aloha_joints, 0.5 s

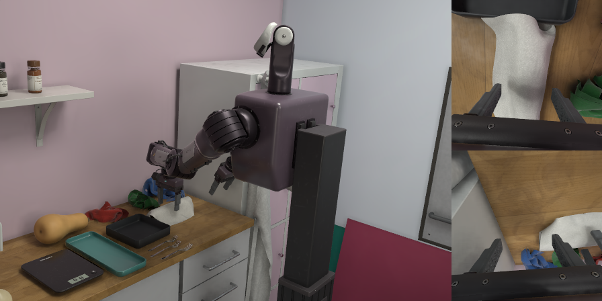R joints -18 1 0 125 -4 -79 5, 448 -221 996, 47 0 -88, 1 100 1, 80. L joints 51 -13 -29 33 -63 -74 3, 568 -52 938, 2 -1 -100, 100 3 2, 80. Torso joints 883. Base. Camera -764 1255 1708, 60 -75 -27, -77 -64 6
[0.890, -0.235, -0.502, 0.584, -1.095, -1.299, 0.046, 0.73, -0.313, 0.019, -0.003, 2.190, -0.070, -1.382, 0.092, 0.72, 0.883, 0.000, 0.000, 0.000]

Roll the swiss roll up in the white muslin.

[0.905, -0.244, -0.555, 0.484, -0.972, -1.218, -0.056, 0.73, -0.313, 0.019, -0.003, 2.190, -0.070, -1.383, 0.092, 0.72, 0.883, 0.000, 0.000, 0.000]
